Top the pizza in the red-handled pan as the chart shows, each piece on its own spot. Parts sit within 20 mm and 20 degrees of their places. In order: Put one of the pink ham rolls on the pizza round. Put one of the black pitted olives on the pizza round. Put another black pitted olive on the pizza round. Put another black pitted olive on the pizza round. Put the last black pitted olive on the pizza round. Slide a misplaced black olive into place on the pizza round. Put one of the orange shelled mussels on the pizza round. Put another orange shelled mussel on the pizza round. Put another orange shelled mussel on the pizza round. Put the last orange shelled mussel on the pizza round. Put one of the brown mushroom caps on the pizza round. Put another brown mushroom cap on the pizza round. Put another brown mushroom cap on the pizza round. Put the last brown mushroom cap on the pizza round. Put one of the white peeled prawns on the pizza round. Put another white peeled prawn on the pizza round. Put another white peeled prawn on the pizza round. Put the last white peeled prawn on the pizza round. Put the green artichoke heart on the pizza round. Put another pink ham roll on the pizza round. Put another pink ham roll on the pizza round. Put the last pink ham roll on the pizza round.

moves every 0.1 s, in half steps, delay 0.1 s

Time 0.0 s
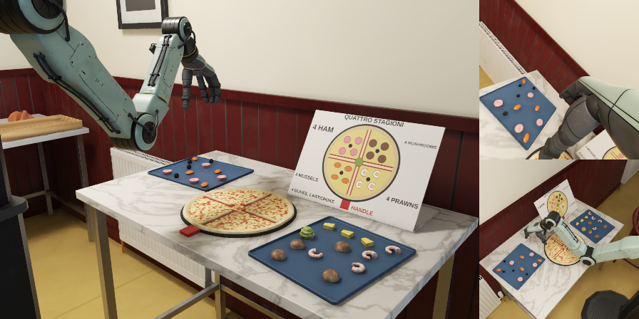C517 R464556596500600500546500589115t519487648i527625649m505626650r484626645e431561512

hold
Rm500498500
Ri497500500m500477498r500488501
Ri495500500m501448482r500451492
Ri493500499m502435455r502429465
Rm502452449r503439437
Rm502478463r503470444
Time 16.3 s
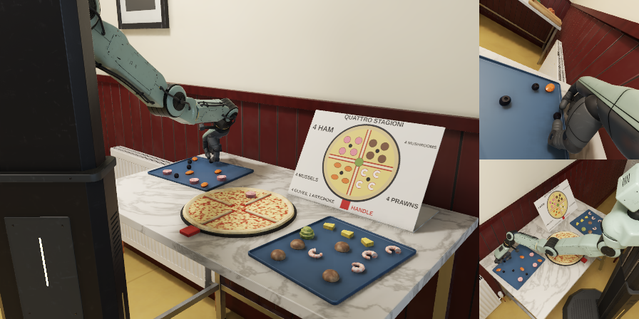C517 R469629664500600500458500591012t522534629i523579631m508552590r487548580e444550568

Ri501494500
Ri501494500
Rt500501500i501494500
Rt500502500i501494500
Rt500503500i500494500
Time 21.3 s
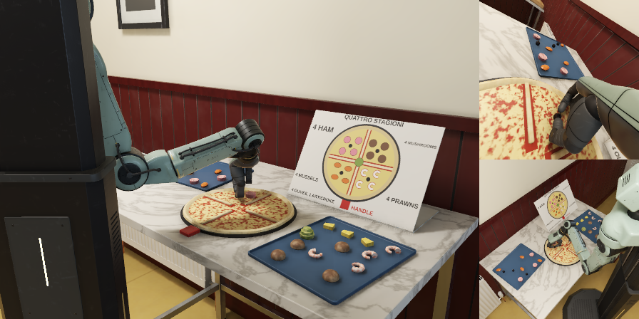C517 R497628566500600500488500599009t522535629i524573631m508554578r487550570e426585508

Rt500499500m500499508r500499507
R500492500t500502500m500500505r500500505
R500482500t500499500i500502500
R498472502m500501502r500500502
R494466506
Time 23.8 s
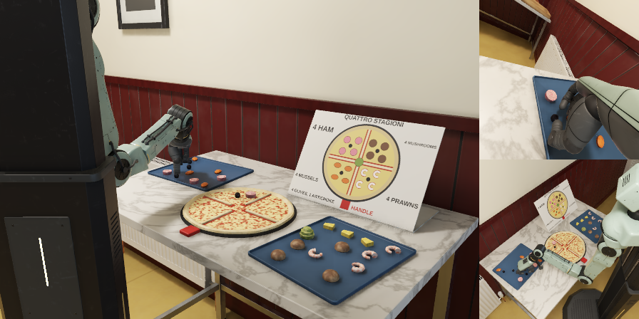C517 R440625620500600500485500599015t522532629i523580630m508552590r487548579e411586516

R500516498
R500522498
R500522498t500502500i500498500
R500518500t500505500i500495500
R500512500
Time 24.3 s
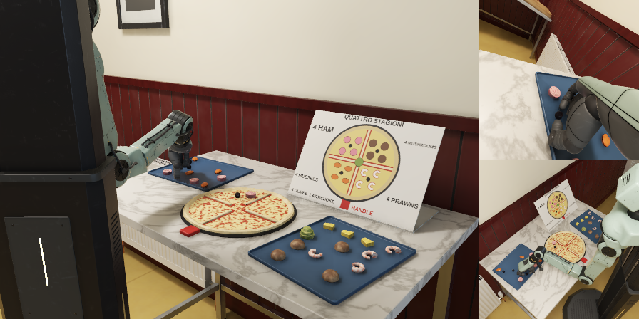C517 R440631619500600500485500599013t522533629i523578630m508552590r487548579e410586515

R500506500t500504500i500495500
Ri501495500
Ri501495500
Rt500502500i501495500
Rt500499499i500500499
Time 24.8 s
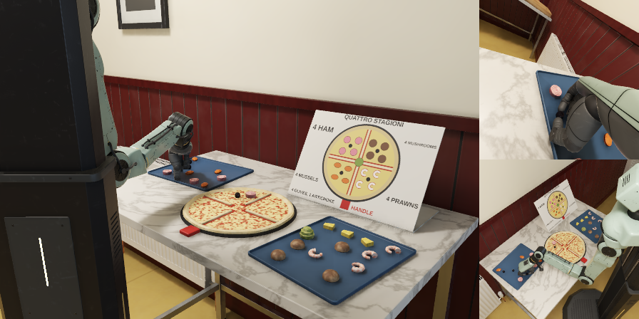C517 R440631619500600500485500599006t522537629i524572631m508552590r487548579e410586515

Rt500501498i500498498m500500499r500500499
Rt501504498i501497498m500499496r500500496
R500498500t501505498i501496498
R500492500t501505499i501495499m500500496r500500496
R500482500t500505498m500500496r500500497
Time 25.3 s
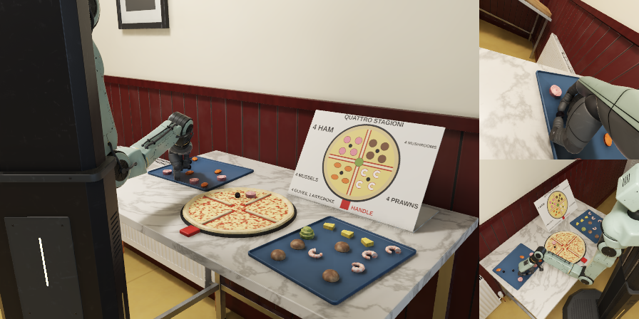C517 R440631619500600500485500599004t522538628i525571630m508552586r487548575e410586515

R500472500m500500496r500500497
R500468500t500506498i500494498m500500496r500501497
R500472500m500500496r500501497
R500482500m500500496r500501497
R500490500
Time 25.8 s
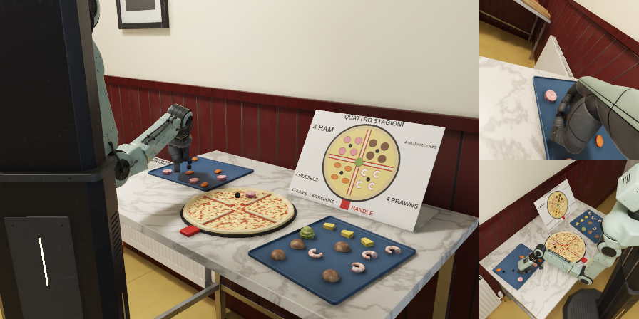C517 R440624619500600500485500599003t522539628i524570631m508552580r487549571e411586515

Rt501506498i501494497m500501497r500501497
hold
hold
R505496488500504500500m500501499r500502499
R513492471500510500500
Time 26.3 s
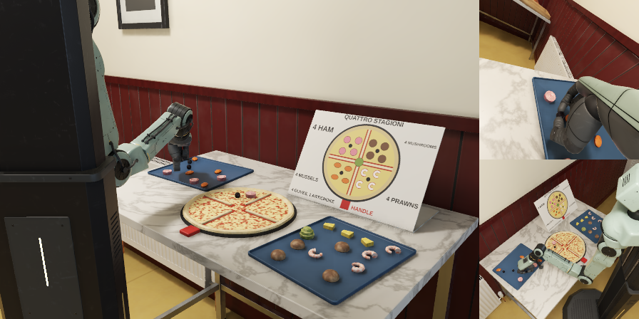C517 R440623619500600500485500599004t522539628i524570631m508553576r486550568e411586516

R525488447500516500500
R536486420500524500500
R545488399498530500500
R552494389498534500500
R554500385498536498500
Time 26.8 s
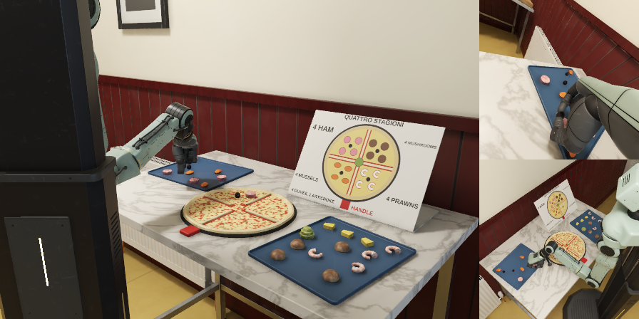C517 R449620599499600501506500600004t522539628i524570631m508554576r486552567e405588504

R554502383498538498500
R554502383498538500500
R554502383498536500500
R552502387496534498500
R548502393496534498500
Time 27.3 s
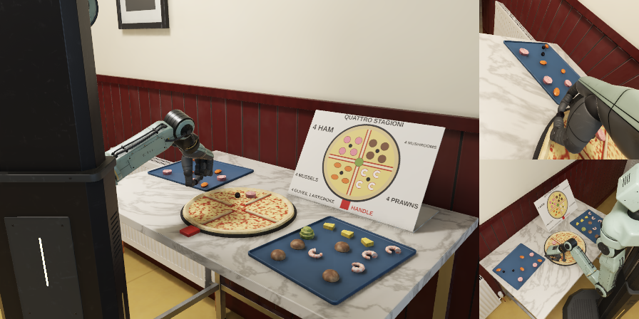C517 R465620564499600501543499590004t522539628i524570631m508554576r486552567e387586490

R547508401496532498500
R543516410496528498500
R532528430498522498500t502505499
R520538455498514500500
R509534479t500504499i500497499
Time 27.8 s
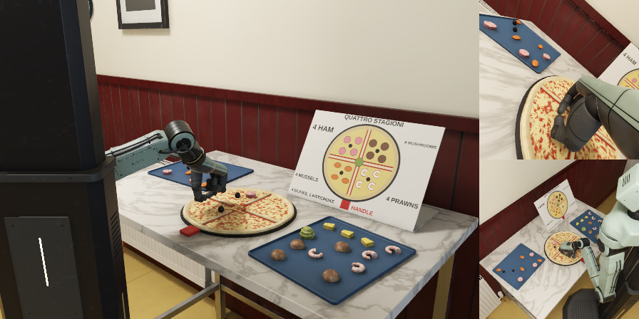C517 R474625544499600501562499579000t523543627i525565628m508554576r486552567e379585493

R504526494496502498500
R502514498t499500500i500501501m500500502r500499502
R500506500t500494501i499508502m500497505r500497507
Rt500490502i498513502m500499508r500498507
Rt500491502i498512502m500500511r500497509
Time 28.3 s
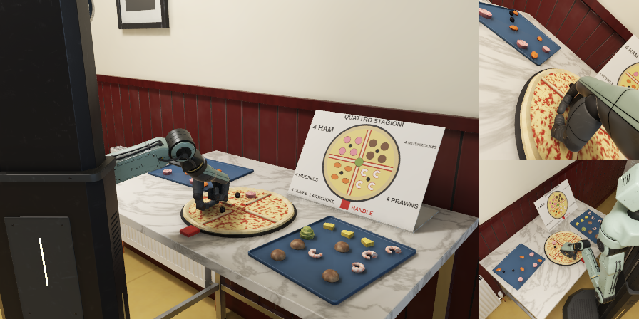C517 R475629542500600500563500578000t523542627i525568629m508552579r487550571e378585493

Rm500501509r500499507
hold
Ri500501500
R500492500
R500478500t500499500i500501500
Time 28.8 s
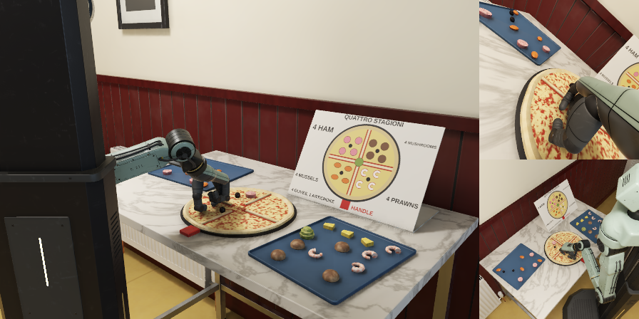C517 R475629542500600500563500578011t522535629i523578631m508552589r487548580e378585493

R500466502t500497500i500503500
R498458508
R493466526
R487482549
R482494569
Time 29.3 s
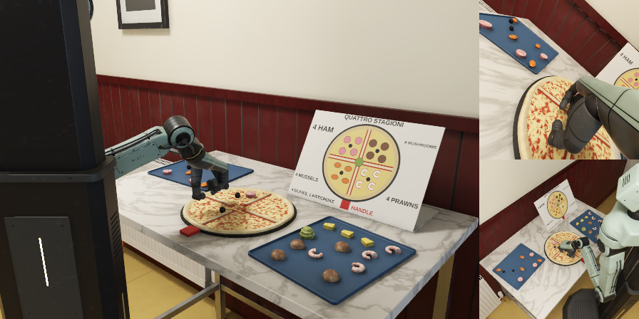C517 R474621546500600499563500578015t522532629i523581631m508552589r487548580e380585493

R480498581502500500500
R478500585
R477500589
R475500593
R473500602
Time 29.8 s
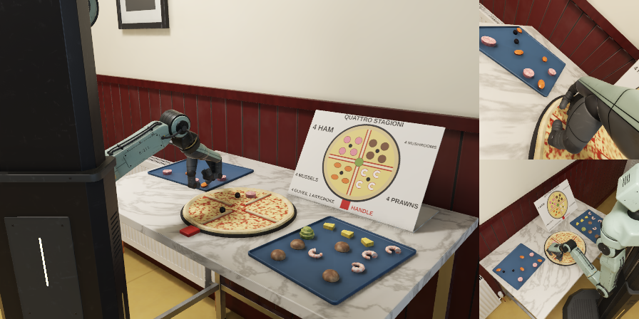C517 R468620569500600499563500577015t522532629i523581631m508552589r487548580e389586489

R470500610
R470500618
R468500622
R469500624
R469500624
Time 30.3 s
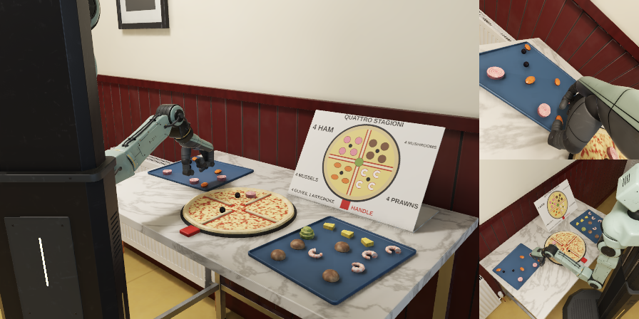C517 R459620604500600499563500577015t522532629i523581631m508552589r487548580e405588505

R467502624
R467504624
R470510618
R473518604
R480520583
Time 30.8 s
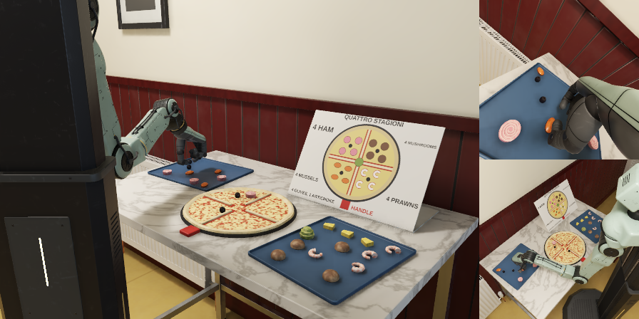C517 R451622634500600499563501577015t522532629i523581631m508552589r487548580e411584525

R487516555
R493510528
R499506510
hold
R502502498
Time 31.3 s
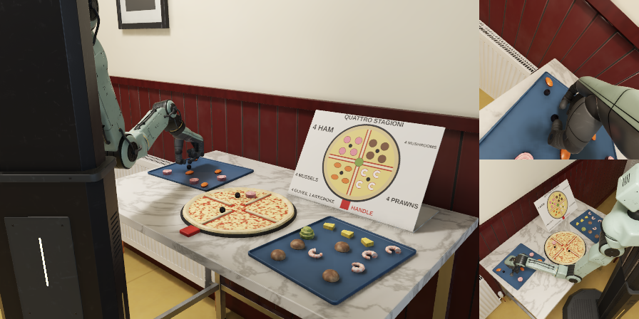C517 R448625645500600500563500577015t522532629i523581631m508552589r487548580e412581536

R502502498
hold
hold
R500508498
R500516498
R500522498
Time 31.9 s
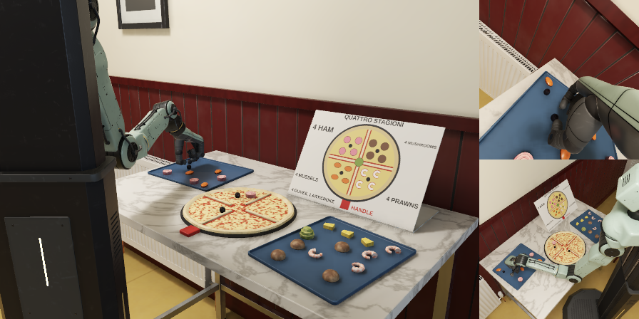C517 R448626644500600500563500577015t522532629i523581631m508552589r487548580e412581535

R500522500t500502500i500498500
R500518500t500505500i500495500
R500512500i500495500
Ri501495500
R500502500i501495500
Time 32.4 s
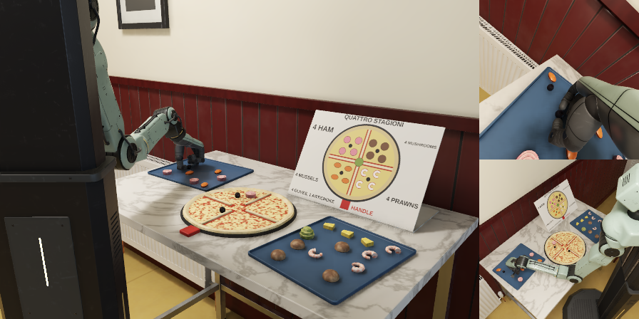C517 R448631644500600500563500578009t522536629i523577631m508552589r487548580e411581535

Rt500501500i501495500
Rt500502500i500495500
R500498500t500498500i500499500
R500492500t500500499i500498499m500500499r500500499
R500482500t501503498i501497498m500500497r500500497
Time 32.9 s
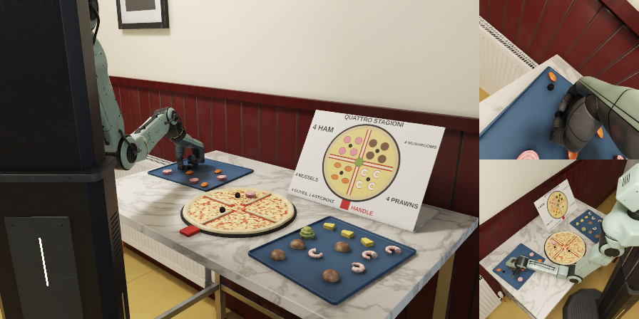C517 R448631644500600500563500577006t522537629i524572631m508552589r487548580e411581535

R500472500t501506497i501495497m500500496r500500496
R500468500m500500496
R500472500t500506498i501495498m500500496r500500497
R500480500m500500496r500500497
R500492500t500505499m500500496r500500497
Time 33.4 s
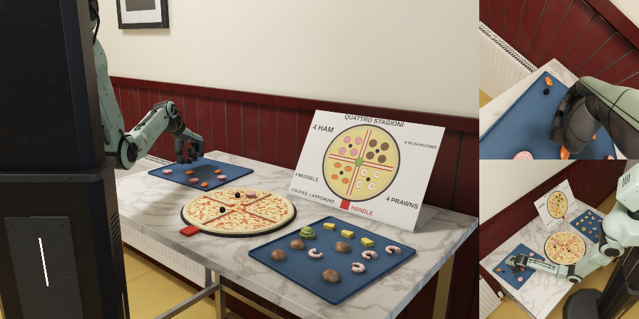C517 R448625644500600500563500577004t523538628i525571630m508553584r487549576e412581535

Ri500494498m500500496r500501497
R500500500m500500496r500501497
hold
R500498498m500501497r500501497
R507496490
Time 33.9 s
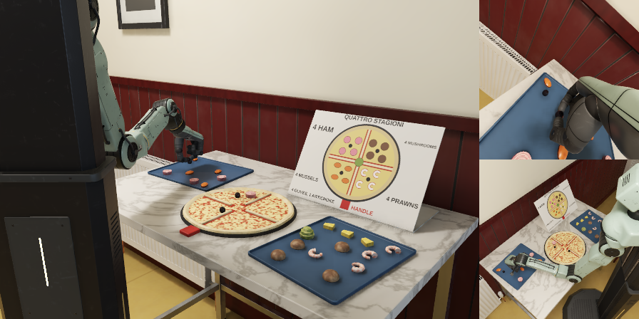C517 R448623644500600500563500577004t522538628i524570631m508553578r487550571e412581536

R517492475500504500500
R534488452500508500500m500501499r500501498
R550484431500510500500
R561490413500512500500
R569496402498514500500
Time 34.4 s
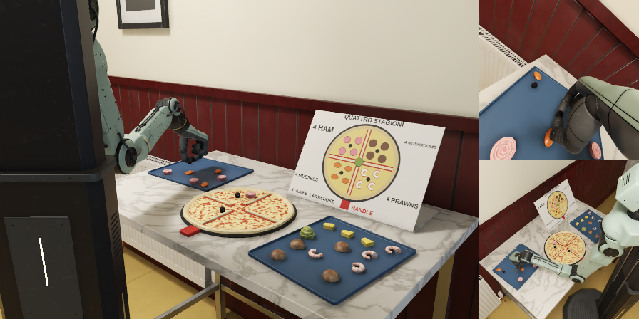C517 R456621634500600500567499574005t522538628i524570631m508554576r486551568e412583529

R571500398498516500500
R571500398498516500500
R573500398498516500500
R573500398498516500500
R573500398500516498500
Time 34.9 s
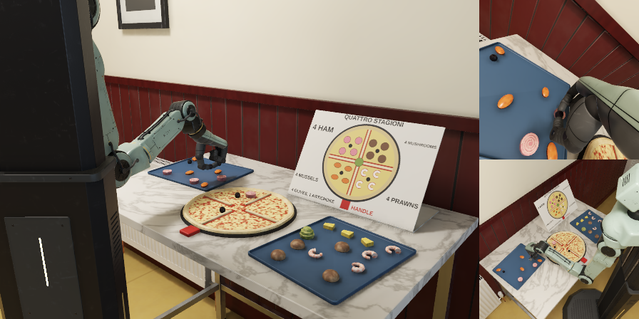C517 R477620604499600501578500563005t522538628i524570631m508554576r486551567e410587511

R573502398498516498500
R571502398498514500500
R573500400498514500500
R573500398498516498500
R573500398498516498500
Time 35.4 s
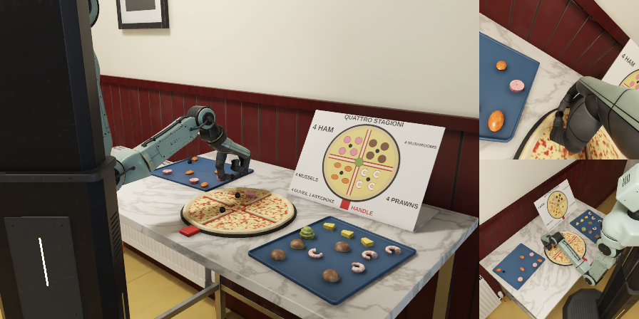C517 R495620579499600501585500553005t522538628i524570631m508554576r486551567e409587505

R573500398498516498500
R573502400498516498500
R565508408498514498500
R556516423498512498500
R539530446498508500500
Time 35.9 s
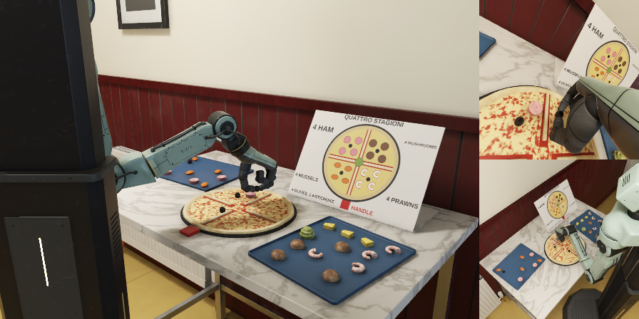C517 R515621549500600501592500539005t522538628i524570631m508554576r486551567e413587503

R524538469498506500500
R511532485
R504520496t501504499i501496498
R500512500t500501499i500499499
R500506502500500498500t500499500i500501500
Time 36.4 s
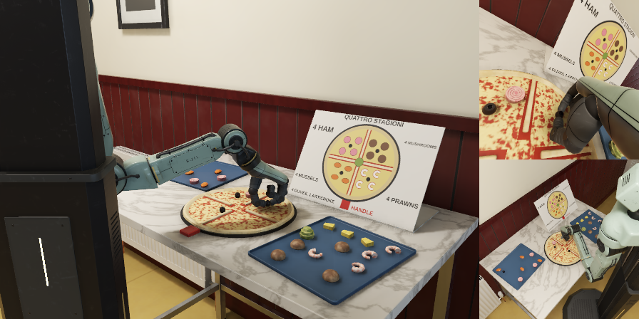C517 R520629543499600500593501536005t522538628i524570631m508554576r486551567e413587503

hold
Rt500499500i500501500
Rt500499500
Rt500496500i500503500
Rt500494501i499507499m500499504r500499504
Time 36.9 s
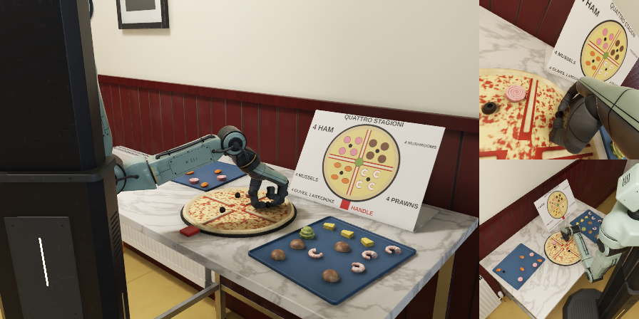C517 R520629543500600500593500536008t522536628i524572631m508554576r486551567e413587503

Rt500497500m500498508r500497507
R500494500t500501500i499503500m500498509r500498509
R500484500m500499509r500499507
R496472504t500499500i500502500r500500505
R491460515t500498500m500500504r500500503
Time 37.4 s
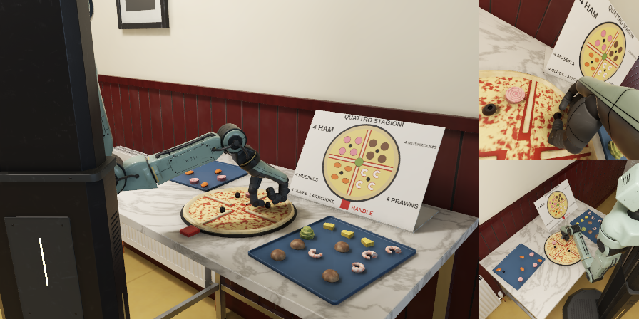C517 R520627543500600500593500536012t522534629i523578631m508552587r487549577e413587503

R480460531r500500502
R465474558500502500500
R452490579
R441498595500502502500
R433500606500502502500
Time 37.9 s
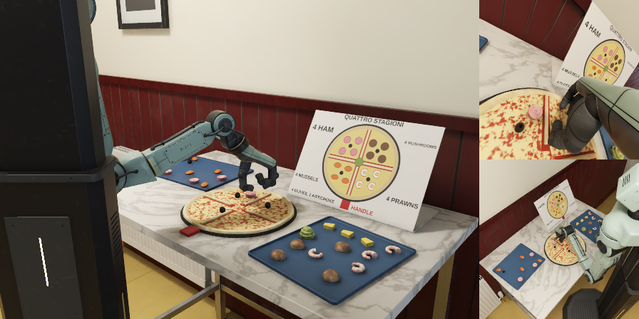C517 R511620558500600500594500534015t522532629i523581630m508552589r487549579e411587504

R434500608500502500500
R434500608502502500500
R434500608502502502500
R434500608500502502500
R436500608500502502500
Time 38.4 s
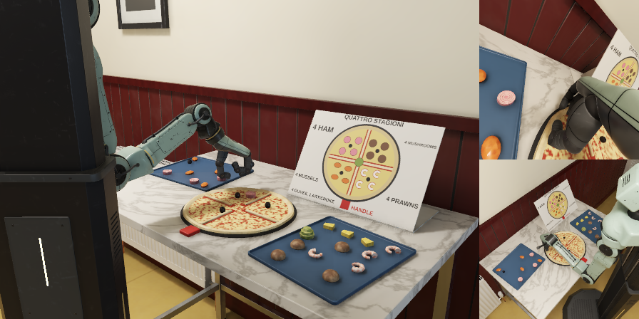C517 R493620587501600499595500532015t522532629i523581630m508552589r487549579e411587510

R436500608502502502500
R433500606502502502500
R433500606
R434500608502502500500
R434500608
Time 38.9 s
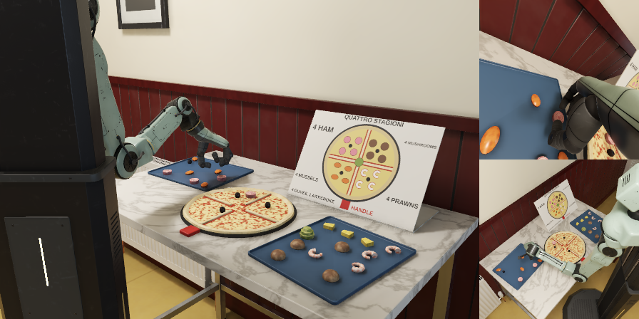C517 R474620617500600500596500529015t522532629i523581630m508552589r487549579e414584525

R434498608500502502500
R435500606500502502500
R433504606502502502500
R435510602502502500500
R443516593502502500500
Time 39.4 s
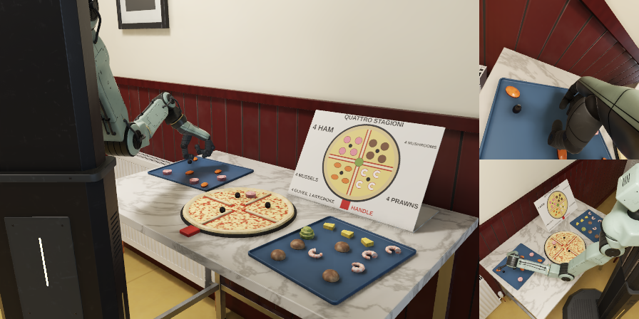C517 R456621647500600500596500527015t522532629i523581630m508552589r487549579e412575548

R454520575
R471516550
R485510527
R494504508
R500502502
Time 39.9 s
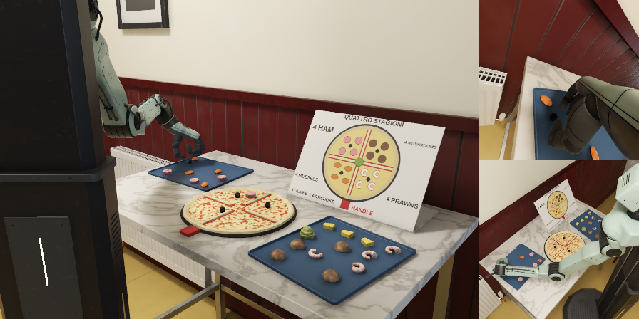C517 R447625662500600500597500526015t522532629i523581630m508552589r487549579e409565564

hold
hold
hold
R500508498
R500516498
R500522500
